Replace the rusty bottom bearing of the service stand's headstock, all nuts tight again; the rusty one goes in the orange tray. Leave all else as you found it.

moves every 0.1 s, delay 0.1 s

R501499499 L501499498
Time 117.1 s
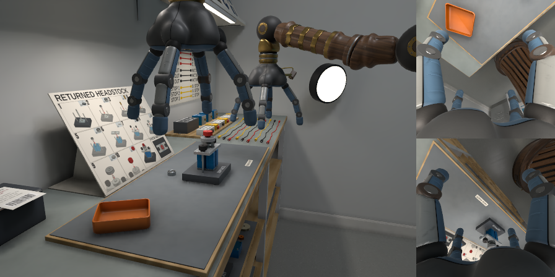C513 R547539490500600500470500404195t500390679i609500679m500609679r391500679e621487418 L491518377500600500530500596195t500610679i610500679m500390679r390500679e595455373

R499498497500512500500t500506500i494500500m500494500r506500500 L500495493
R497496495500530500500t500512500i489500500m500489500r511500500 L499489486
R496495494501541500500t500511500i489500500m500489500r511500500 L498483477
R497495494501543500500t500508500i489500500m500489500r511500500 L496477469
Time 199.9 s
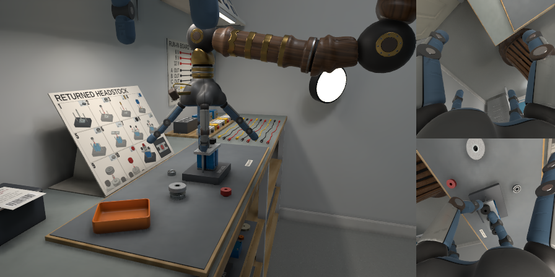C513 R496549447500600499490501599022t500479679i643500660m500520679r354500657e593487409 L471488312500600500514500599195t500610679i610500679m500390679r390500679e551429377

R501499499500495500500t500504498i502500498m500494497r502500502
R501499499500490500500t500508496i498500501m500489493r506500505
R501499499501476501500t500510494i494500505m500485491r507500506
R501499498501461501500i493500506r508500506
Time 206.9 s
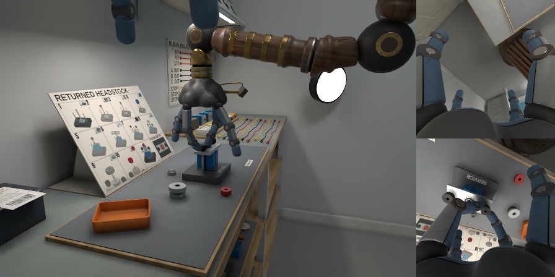C513 R496550446501600500433501426017t500482678i617500676m499518678r384500677e593487409 L471488312500600500514500599195t500610679i610500679m500390679r390500679e551429377

hold
Rt500504498m501493497
R501499499500501501500t500499500i501500500m499500500
R501499499500504501500m500501500
R501499499500510500500t500499500m500502500
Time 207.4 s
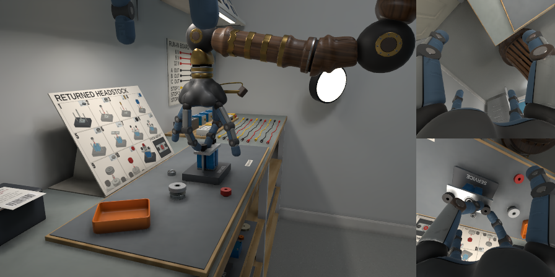C513 R496549446501600500433500426018t500481678i616500677m499519679r384500677e593487409 L471488312500600500514500599195t500610679i610500679m500390679r390500679e551429377

R501499499500525500500t500498500
R501499499500539500500t500497500m500502500
R501499499500545500500m500502499
R501499499500546500500t500500499
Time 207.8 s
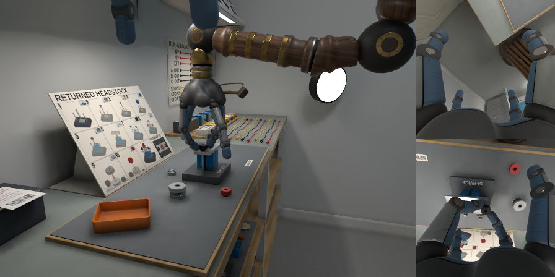C513 R496549446500600500410500456024t500478679i617500677m500522679r384500677e593487409 L471488312500600500514500599195t500610679i610500679m500390679r390500679e551429377

R501499499500546500500t500500499i512500493r487500494
R501499499500546500500t500499500i517500490r483500491
R501499499500546500500t500499501i520500488m500501501r483500490
R501499499500546500500t500499501i515500490r484500489
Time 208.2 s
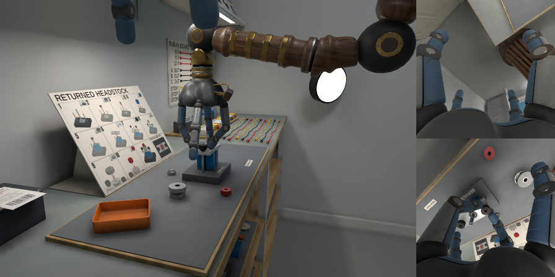C513 R496549446500600500401500516026t500478678i623500673m500523678r377500674e593487409 L471488312500600500514500599195t500610679i610500679m500390679r390500679e551429377

R501499499500546500500i511500491r487500490
R501499499500546500500r491500493
R501499498500546500500r495500496
R501499498500545500500i503500497
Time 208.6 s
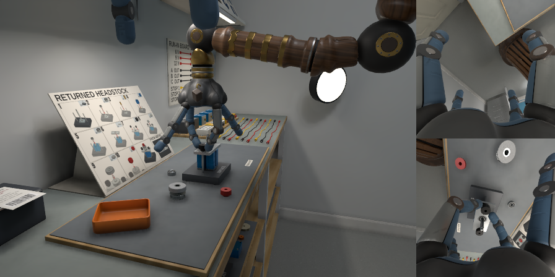C513 R496549447500600500444501583028t500476679i640500663m500524679r357500660e593487409 L471488312500600500514500599195t500610679i610500679m500390679r390500679e551429377

R501499499500535501500i506500495
R501499500500516501500
R501499499500503500500i505500496
Ri503500497
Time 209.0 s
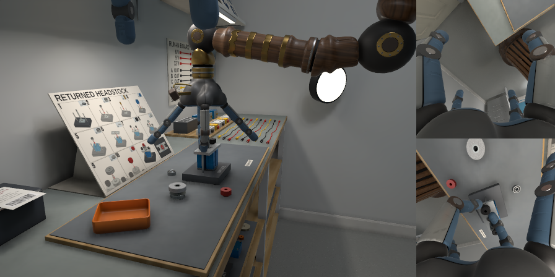C513 R496550446500600500490500599028t500476679i641500662m500524679r354500658e593487409 L471488312500600500514500599195t500610679i610500679m500390679r390500679e551429377

hold
Rt500505500m500495500
hold
Rt500505500m500494500
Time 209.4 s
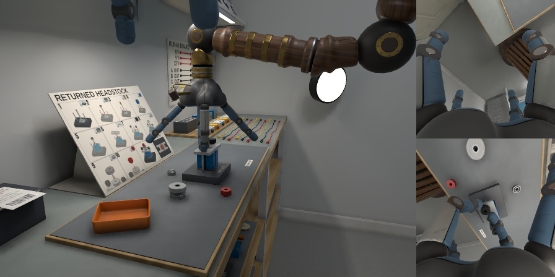C513 R496550446500600499490501599028t500477679i646500658m500524679r354500658e593487409 L471488312500600500514500599195t500610679i610500679m500390679r390500679e551429377

R501499499500499500500t500501500m500494500
R501499499500497500500t500502499m500496498
R501499499500494500500t500506496i496500503m500491494r502500501
R501499499500483500500t500510494i493500506m500486491r506500505
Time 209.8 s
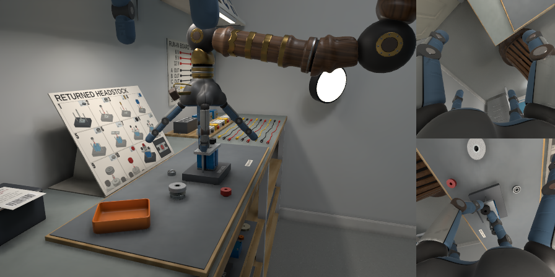C513 R496549446500600499488501599019t500480679i646500657m500519680r354500658e593487409 L471488312500600500514500599195t500610679i610500679m500390679r390500679e551429377

R501499499500467500500t500511494i492500506m501485491r509500507
R501498499500457500500t500510495i492500506m501486492r507500506
R501498499500454500500i492500506r505500503
R501498499500454500500i492500505r503500502
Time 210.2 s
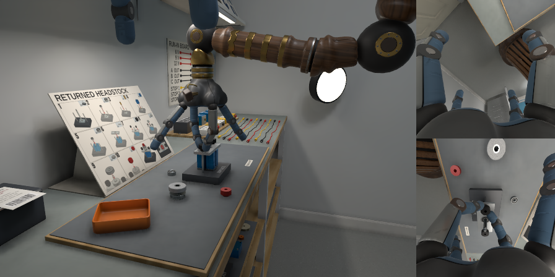C513 R496550446500600499446501584017t500481678i637500664m500518679r367500668e593487409 L471488312500600500514500599195t500610679i610500679m500390679r390500679e551429377

R501498499500454500500i492500505r504500502
R501498499500454501500i492500505r506500504
R501498499501455501500i492500505
R501498499501455500500i491500505r505500503
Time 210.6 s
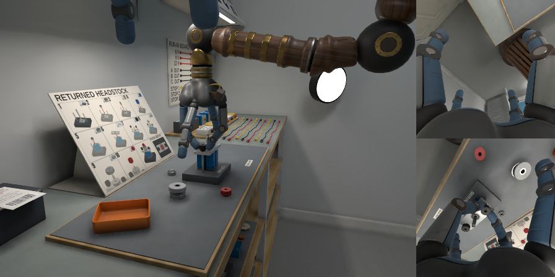C513 R496550446500600499404501528017t500482678i628500671m500518679r372500671e593487409 L471488312500600500514500599195t500610679i610500679m500390679r390500679e551429377

R501498499500454500500i491500504r502500501
R501498499500454500500
R501498499501455500500i496500502r501500500
R501498499501458500500
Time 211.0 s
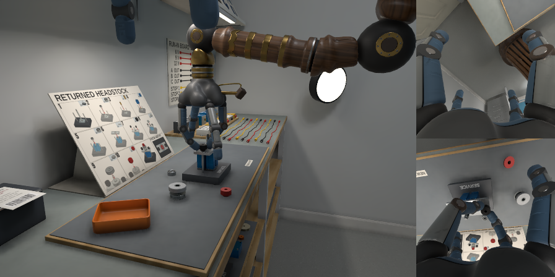C513 R496550446500600499409500459017t500482678i617500676m500518679r376500674e593487409 L471488312500600500514500599195t500610679i610500679m500390679r390500679e551429377

R501498499500474500500r503500501
R501498499500491500500r504500502
hold
Rr504500502
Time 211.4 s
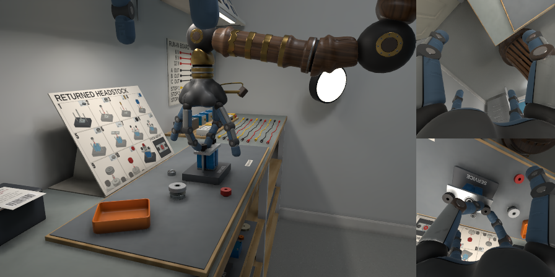C513 R496550446500600500433500426017t500482678i615500677m500519679r379500675e593487409 L471488312500600500514500599195t500610679i610500679m500390679r390500679e551429377

Rt500507496m500489494r502500501
Rt500502499m500496498r499500500
R501498499500501500500t500499500m500501500r498500499
R501498499500505500500t500499500m500501500
R501499499500510500500t500498500m500501500
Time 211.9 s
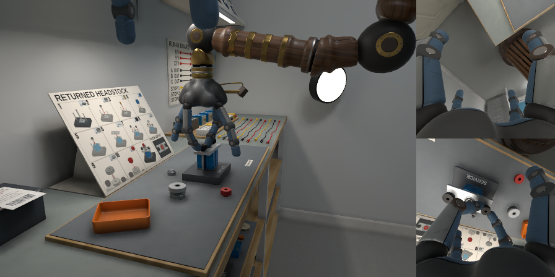C513 R496549446500600500432500426019t500481679i615500677m500520679r381500676e593487409 L471488312500600500514500599195t500610679i610500679m500390679r390500679e551429377

R500499499500525500500t500498499m500502499
R500499499500539500500t500497500m500503499
R501499499500545500500t500498500
R502499499500546500500i506500497r495500497
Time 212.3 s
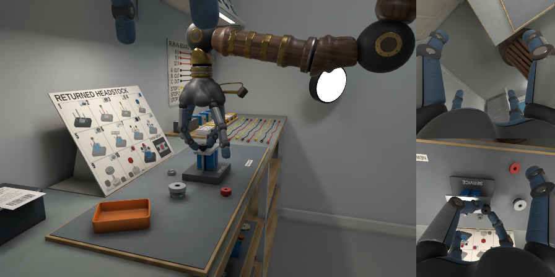C513 R495549447500600500414500448023t500479678i615500677m500522679r380500676e593487410 L471488312500600500514500599195t500610679i610500679m500390679r390500679e551429377

R501499499500546500500i516500491r485500491
R501499499500546500500t500499500i520500488r484500490
R501499499500546500500i520500487r484500489
R501499499500546500500i515500490r488500491
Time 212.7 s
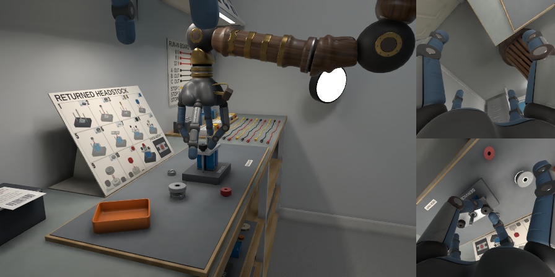C513 R496549447500600500403501525027t500477678i629500670m500524678r368500668e593487409 L471488312500600500514500599195t500610679i610500679m500390679r390500679e551429377

R501499499500546500500r491500493
R501499498500545500500i505500496
R501499498500545501500r498500498
R501499499500546501500
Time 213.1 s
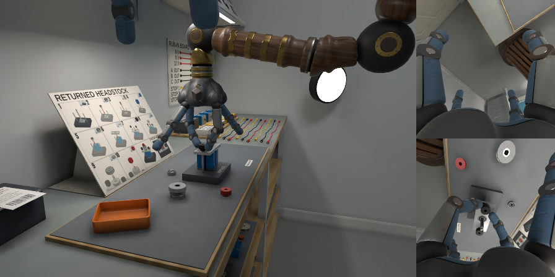C513 R496549447501600499443501582028t500476678i645500659m500524678r355500658e593487409 L471488312500600500514500599195t500610679i610500679m500390679r390500679e551429377

R501499499500535500500r499500499
R501499499500516500500r497500497
hold
hold
